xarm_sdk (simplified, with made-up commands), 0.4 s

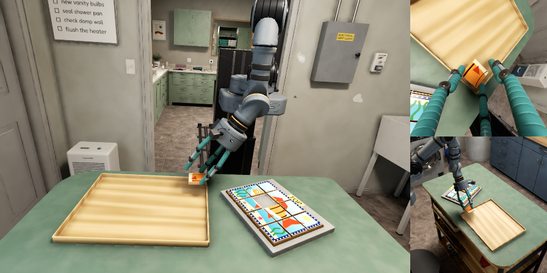R 463 -213 81, 0 -55 -84, 0 -84 55, 66. Base. Camera 1117 -240 475, -93 6 -37, 4 100 6
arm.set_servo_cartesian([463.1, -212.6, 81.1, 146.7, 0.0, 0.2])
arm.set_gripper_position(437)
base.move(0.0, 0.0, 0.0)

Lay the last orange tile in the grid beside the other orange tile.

arm.set_servo_cartesian([501.7, -96.2, 97.3, 149.6, 0.3, 12.5])
arm.set_gripper_position(418)
base.move(0.0, -0.1, 0.0)
